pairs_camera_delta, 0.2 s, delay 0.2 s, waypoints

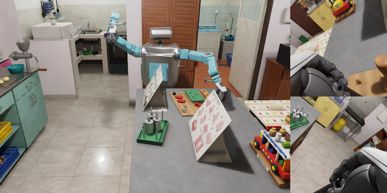R -268 -464 1960, 0 91 41, -23 40 -89, 9, tips 16 34 124, 24 58 125, 6 59 125. L 588 24 1807, 0 91 41, -60 -33 73, 10, tips 16 -34 125, 24 -59 126, 7 -58 126. Base. Camera 854, -1 -91 -41

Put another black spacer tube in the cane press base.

R: position x=+0 y=+0 z=+0 grip=-9 thumb thumb_x=+1 thumb_y=+10 thumb_z=-3 index index_x=-1 index_y=-5 index_z=-2 middle middle_x=+0 middle_y=-3 middle_z=+0 | L: position x=+0 y=-19 z=-8 rotation rx=-0.1 ry=-0.5 rz=-0.2 grip=-10 thumb thumb_x=+0 thumb_y=-8 thumb_z=-2 index index_x=-1 index_y=+3 index_z=-1 middle middle_x=+0 middle_y=+5 middle_z=-2 | base forward=+0 left=+0 turn_left=+0.0
